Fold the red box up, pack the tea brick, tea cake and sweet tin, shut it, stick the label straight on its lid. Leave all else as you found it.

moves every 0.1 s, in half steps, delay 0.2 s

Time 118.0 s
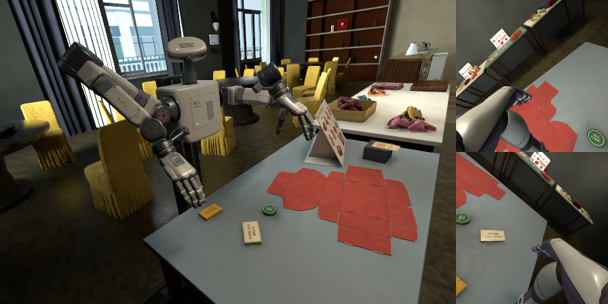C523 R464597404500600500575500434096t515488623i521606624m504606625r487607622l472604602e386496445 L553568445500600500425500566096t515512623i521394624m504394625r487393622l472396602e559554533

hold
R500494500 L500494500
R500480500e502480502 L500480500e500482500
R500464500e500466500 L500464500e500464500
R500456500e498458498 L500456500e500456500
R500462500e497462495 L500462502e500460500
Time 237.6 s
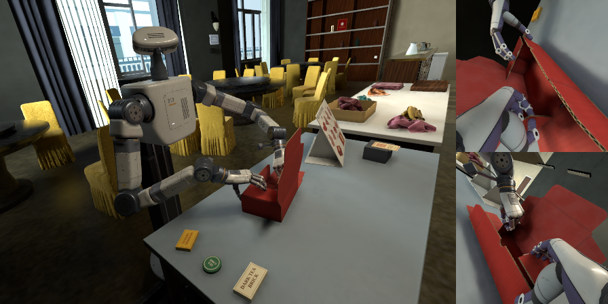C523 R515626446539592505591461513084t516497624i521595626m504596625r488597622l473595607e398623438 L556636481538590478542504590000t517464605i520449606m507455563r490457556l478458551e529580589

R512534488496512534500t498501500l499502500e552498503
R507540483497518530500t499505501r500494500l500498501e535500508
R499534486498508520500t500510501i500497500m500498500
R492522488501488508500t500515501i499494500m500496500
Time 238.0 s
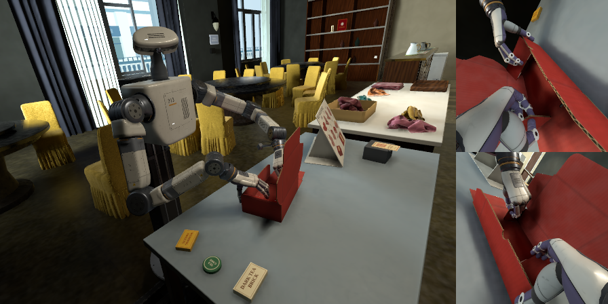C523 R516632445516599501598484508084t515497625i521595626m504596625r488598621l472596606e410623437 L556636481537590478542504590000t516463605i520449606m507455563r490457556l478458551e529580589

R488514488501474504500t500512501
R491510484502468502500t499508500m500497500l499495502
R502508480500470502500t497502499i500499500l499493503
R514506478500478500500t496498499i500501500r500498500
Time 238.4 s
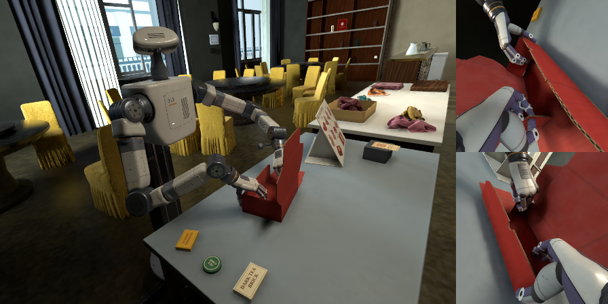C523 R513635443509600502598491518069t519507626i520590626m504592625r488594621l474596606e411621434 L557636481537590478542505590000t516463605i520449606m507455563r490457556l478458551e529580589

R526504482502486500500t497498499i501500500m500498500
R531504485t497499500m500499500l499500500
R526504489502496500500t497500500r500499500l499500500
Ri500501499l499499500
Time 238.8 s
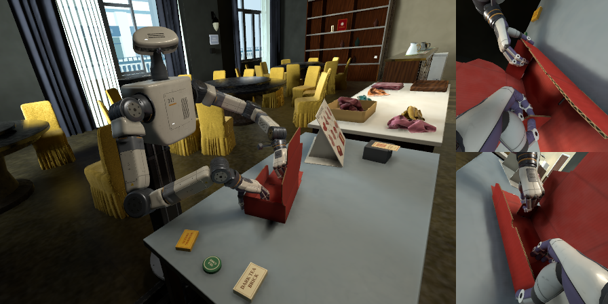C523 R516636440509600503594491532072t517503625i521590626m504590625r488592621l474592608e413618427 L557636481538590478542504590000t516463605i520449607m507455563r490457556l478458551e529580589

R509504497500500500500t499503500l498499500
R506504499t499503500l498499500
Rt499503500
R501504496500498500500
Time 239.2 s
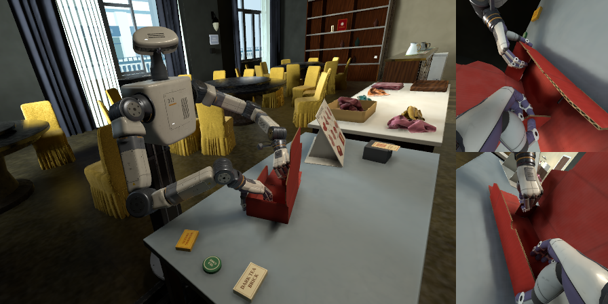C523 R518636439509600503594491533075t516500624i521590625m504590625r488591621l474590609e416617427 L557636481538590478542504591000t516463605i520449607m507455563r490457556l478458551e529580589

R495504493500492500500
R492504488502486502500
R493504482502482502500
R503504482500482502500t499502500i500499500m500499500
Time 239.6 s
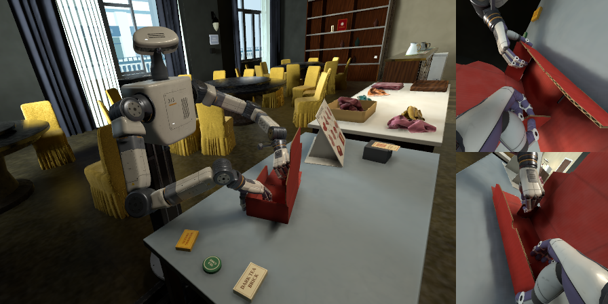C523 R517636439509600504592490537074t516502624i521591625m504590625r488591621l474590609e415617426 L557636481537590478542505590000t516463605i520449607m507455563r490457556l478458551e529580589

R515504484500484500500t500498500i500502500m500501500l498504499
R527504485500490500500t500495500i500505500m500506500r499506500l498506498
R533504488r499505500l497507497
R523504494r499505500l498506498
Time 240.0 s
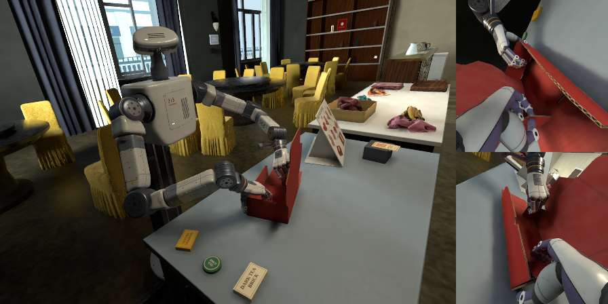C523 R518636436508600505587490549074t515502624i521591625m504590625r488592621l474591608e416615422 L557636481538590478542505590000t516463605i520449607m507455563r490457556l478458551e529580589

Rl499503499
R504502499l499502499
Rr500500501
Rr500499501 L504504499500500500500
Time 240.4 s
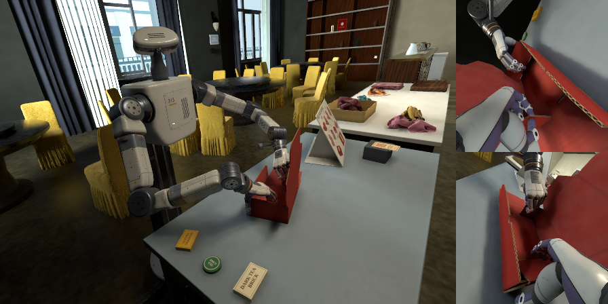C523 R521636435508600505586491549083t515498624i521595625m504596625r487598621l472598606e420614421 L557636481537590478542505590000t516463605i520449607m507455563r490457556l478458551e529580589

R504504499
Rr500498500 Li505520484
hold
Rr500498500
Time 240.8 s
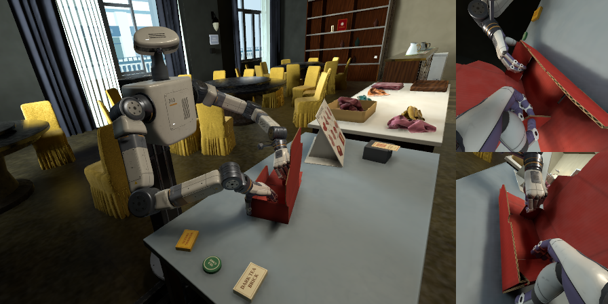C523 R522636435508600505586491549083t515498624i521595625m504596625r487598622l473595607e420614421 L557636480537590478542505590000t516463605i520449607m507455563r490457556l478458551e529580589

hold
Rr500497500 L502516502502496500500
R502502498502502498500 L501528504504494499500
L501530504
Rl500502499
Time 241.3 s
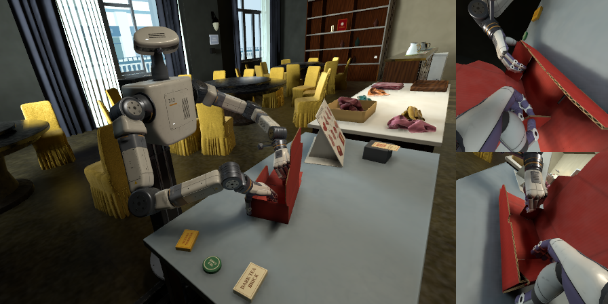C523 R521636435508600505586490549083t515498624i521595625m504596625r487598622l473595607e420614421 L557636480538590478542505591000t516463605i519449607m507455563r490457556l478458551e529580589

Rr500497500 L501530506504498503500
L501530506
hold
Rt500505500i500494500m500495500l499495502
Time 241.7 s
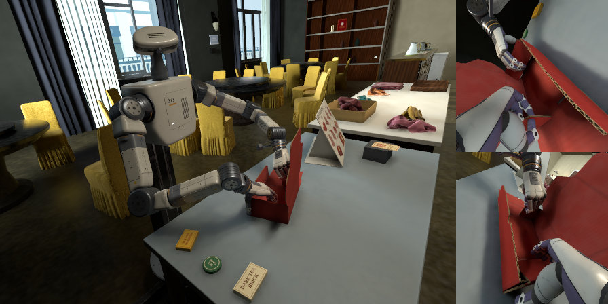C523 R521636435509599506587489549083t515498624i521595625m504596625r488597621l473595607e420614422 L557636480539590479540504592000t516463605i519449607m507455563r490457556l478458551e529580589

R511504498500502502500t500512500i500487500m500488500r500499500l500488502
R517504497500504502500t500512500i500487500m500488500l500493502
R517506495t500512500i500487500m500488500l499502499
R515506495t500499500i500488500m500488500
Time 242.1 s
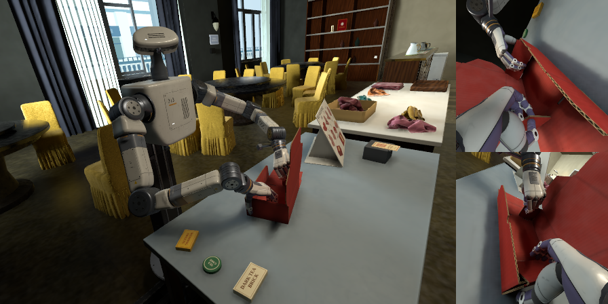C523 R522636435509599505587489548067t515505624i521586625m504588625r488595621l474590609e421614422 L557636480539590479540504592000t516463605i519449607m507455563r490457556l478458551e529580589

R515504497i500488500m500501500
R515502497500498500500t501514499i500496499m499499499r500497501l499495502
R513504494500494500500t502532496i499492498m500495498r500495501l500493502
R513504494500492500500t504545490i499486496m500488497r500494501
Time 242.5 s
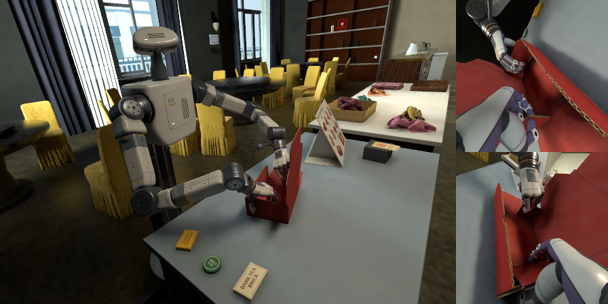C523 R524636435509599505587490548056t514505624i521573625m505580626r488595621l473593607e423613422 L557636480539590479540504592000t516463605i519449607m507455563r490457556l478458551e529580589

R513502496500490500500t505540490m500488497r500495500l500496501
R514502501502488500500t507538488i500485496m500483497r500495500l499494502
R516502501502488500500t508537487i500486496m500483497r500495499l499493502
R516502501502486500500t508537486i500486496r500495499l499495501
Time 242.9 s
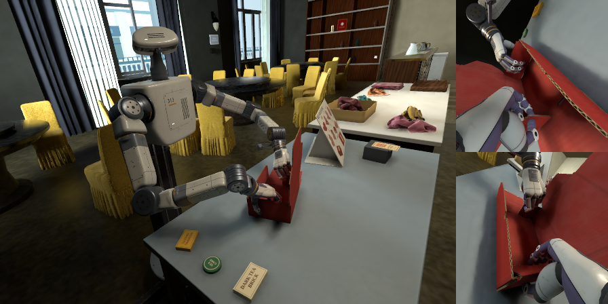C523 R526637433509599505584490554033t512521624i520563623m505576624r488589622l473589609e425612421 L557636480539590480539504592000t516463605i519449607m507455563r490457556l478458551e529580589

R516502501500482500500t508536487m500487497r500495499
R514502501500480500500t506531490i499493498m500490498r500495500
R514502501502478500500t504524493i499495499m500493499l500499500
R514504501502478500500t503518496i499498500m500496500r500497500l501503499
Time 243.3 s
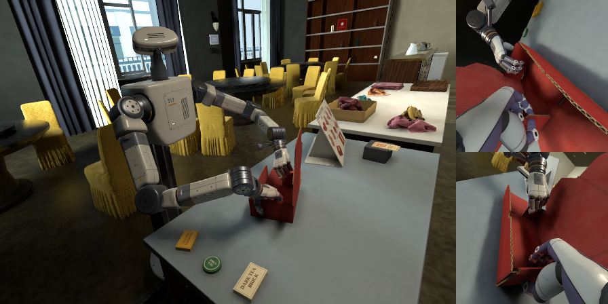C523 R527637432508600506576490564025t515524623i521558623m505569624r488582621l472583610e429610419 L557636481539590480539504592000t516464605i519449607m507455563r490457556l478458551e529580589

R514504501500474500500t502511498i500500501m499499500
R513504498500472502500t500507499i500502501m499501500
R511506496500472502500t499504499i500503500
R511508496498472502500t498502499i500503500m500502500
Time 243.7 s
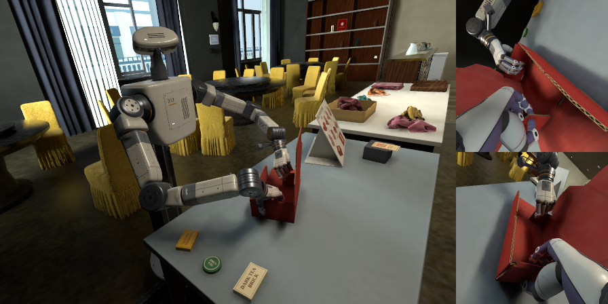C523 R528637431506600507564490576025t517524624i521561624m504567625r488579621l473586609e434606418 L558636481539590480539503592000t516464605i519449607m507455563r490457556l478458551e529580589

R509506496498480502500t498500500
R507506493498488502500i500498500m501500500
R505506493498492502500t500504500i500494499m500498500r500499500
R503506492498492502500t501512497m500497499r500498500
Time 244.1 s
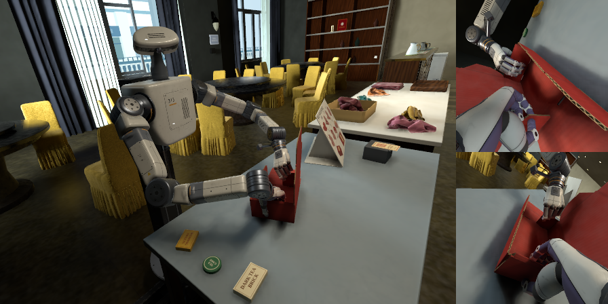C523 R530637431504600507550492586028t515525624i521565625m504569625r488579621l473586609e440602417 L558636481539590480539504592000t516464605i519449607m507455563r490457556l478458551e529580589

R503506492t501510498i500495499
Rt500506499i500494499m500497500
Rt500501500i500496499m500498500
Rt499498500i500497499
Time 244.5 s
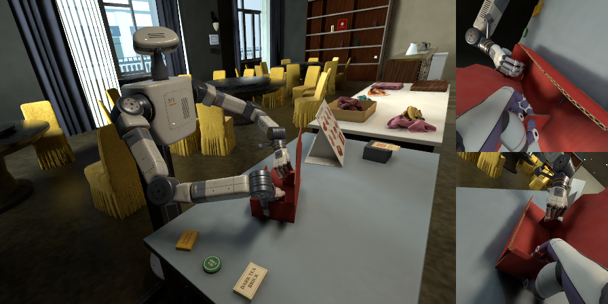C523 R530638430504600506546493588022t516530623i521565625m504568624r488577621l473586609e442601417 L558636481539590480539504592000t516464605i519449607m507455563r490457556l478458551e529580589

Ri500498500m500499500
R504504501502498500500t500501500i500499500
R503502507502496500500t500501500i500501500m500501500r500501500l500501500
R503502507502496500500t501499500i500503500m500503500r500503500l500502500
R505500505502496500500t501497500i500505500m500506500r500506500l500505499
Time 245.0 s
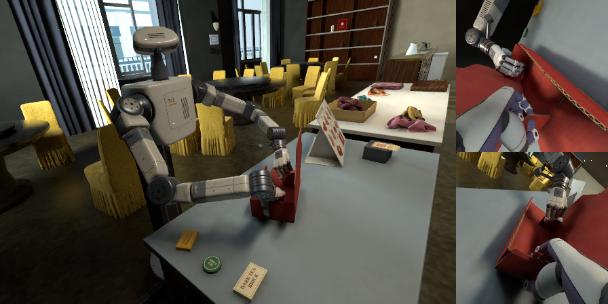C523 R530638430504600507546492589024t515527623i521565625m504568625r488577621l473586609e442601417 L558636481539590480539504592000t516464605i519449607m507455563r490457556l478458551e529580589

R510500500502494500500t501495500i500508500r500503500l500501500
R515500497t501493501i499508500r500498500l500498500
R519500493500496500500t500494501i499506500r500493500l500495500
R522502492500496500500t500498501i500501500l499493500
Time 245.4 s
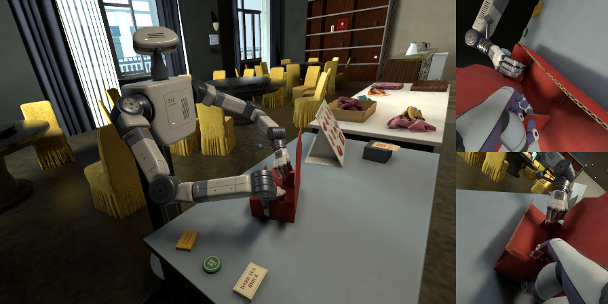C523 R531637431504600508542491590036t516522624i522573625m504574625r488581621l473590609e443600417 L557636481539590480539504592000t516464605i519449607m507455563r490457556l478458551e529580589

R522504492i500499500l499492500
R520504491i500498500l500492500
R513504494t499501500
hold
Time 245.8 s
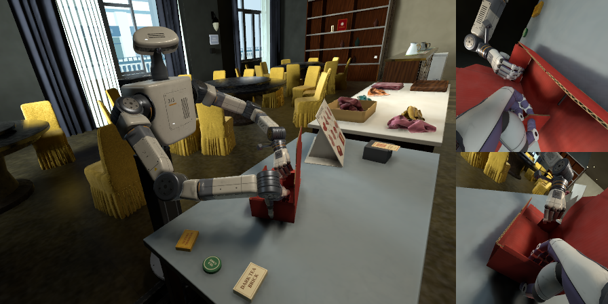C523 R534637430504600508540491591041t516519625i521575625m504574625r488575621l472580609e448597418 L557636481539590480539504592000t516464605i519449607m507455563r490457556l478458551e529580589

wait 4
R503504496
hold
Rm500499500
hold
hold
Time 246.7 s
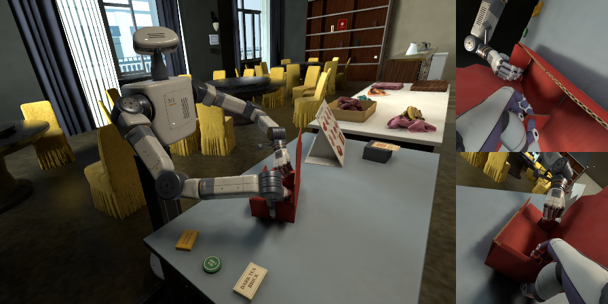C523 R535637429504600508540491591040t515519625i521574625m504575625r488575621l473577609e449597418 L557636481539590480539504592000t516464605i519449607m507455563r490457556l478458551e529580589

R500504498t500506500i500495500r500496500l500495500
R498504500m500499500
R498506498498500502500t500506500i500498500r500496500l500495500
R499510496t500501500i500499500r500501500l500496500
R501510496497500504500t502515496i500491498m500496499r500499500
R501512496497500504500t503530489i500483495m500491497r500497499
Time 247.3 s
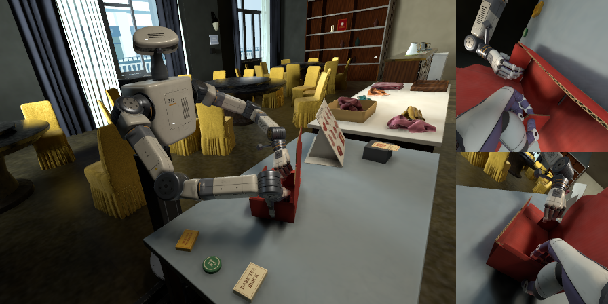C523 R534637429503600507541492591033t515525625i521572626m504574625r488572621l473571609e448597418 L558636481539590480539504592000t516464605i519449607m507455563r490457556l478458551e529580589

R501510494498500502500t505539482i499477493m500488496r500494499
R503508496498500502500
R504506501t505532485i499479493m500490497r500495499l500498500
Ri500479493r500495499l500497500
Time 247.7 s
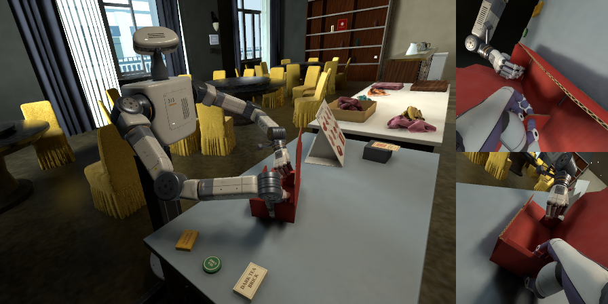C523 R533639427502600505541495591017t515535622i520566625m504569624r488570621l473569609e448597417 L557636481539590480539504592000t516464605i519449607m507455563r490457556l478458551e529580589

R504504503498500500500t504528487r500495499
Rm501493498
R504504501r500495499
R504504501t504527487l500498500
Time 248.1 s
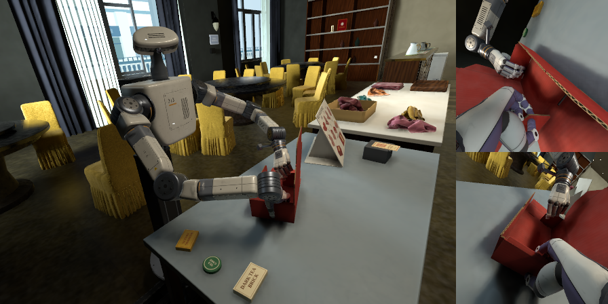C523 R533639427502600503541497591012t515538621i521564625m504566623r487567621l473567609e448597417 L557636481539590480539504592000t516464605i519449607m507455563r490457556l478458551e529580589

R504504501
hold
hold
hold
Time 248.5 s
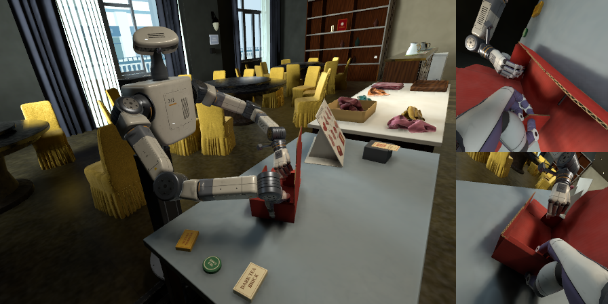C523 R533639427502600503541497591011t515539621i521563625m504565624r487566621l473566609e448597417 L557636481539590480539504592000t516464605i519449607m507455563r490457556l478458551e529580589

Rt503525488r501495499l500498500
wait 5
Rt503524489r500494498
hold
Rt503527488i499479492m500491497l501497499
R504504501
hold
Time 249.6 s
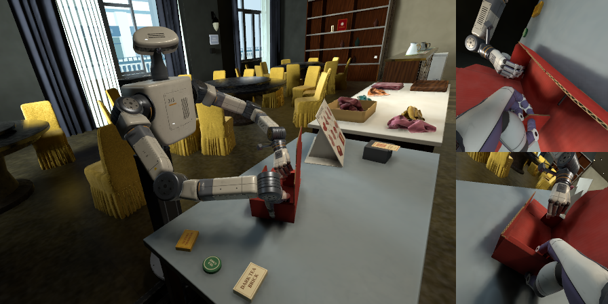C523 R533639427502600503541497591010t515539621i521563624m504565624r488566621l473566609e448597417 L557636481539590480539504592000t516464605i519449607m507455563r490457556l478458551e529580589

hold
Rr501495499l500498500
Rt504524488m500494498
R505502505
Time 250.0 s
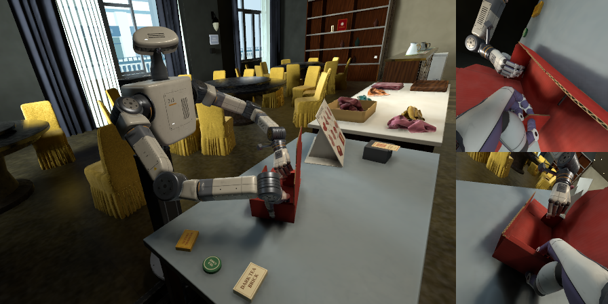C523 R533639426501600503541497591005t515541621i520560624m504562623r488563620l473564609e447597417 L557636481539590480539504592000t516464605i519449607m507455563r490457556l478458551e529580589

Rt503524489r500495499l500497499
hold
Rr500495498
Rr500495498l500498500
hold
Ri501484493
Rl500497500
Ri500484493
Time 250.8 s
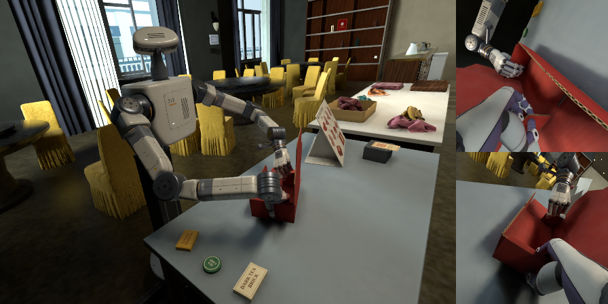C523 R533639426501600503541497591004t514540622i520559624m504561623r487562620l473563609e447597417 L557636481539590480539504592000t516464605i519449607m507455563r490457556l478458551e529580589

Rr501495498
Ri498485493m500496498
Rl501498499
R506504503
hold
Rm501496498l500497499
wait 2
R502506500499496486500t503521491i500487495m500497499
R498506500497492473500t502513495i500491497m500499500r500497499
